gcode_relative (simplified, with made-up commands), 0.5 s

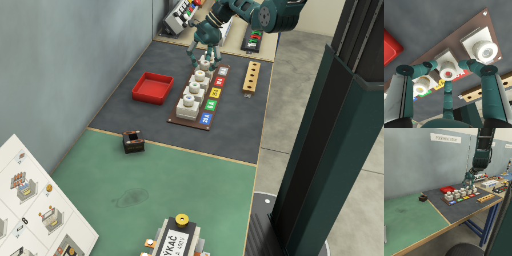R 230 -366 70, 1 0 -100, -100 -3 -1, 51, tips 0 -34 152, 29 17 152, -30 17 152. Base. Camera 547 826 749, -19 -76 -62, -98 18 8

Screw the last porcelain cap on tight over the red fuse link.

G91 G1 X-2.8 Y6.8 Z33.8 A0.0 B0.0 C0.0 S52.0
M100 (thumb) 0.0 -0.9 0.1
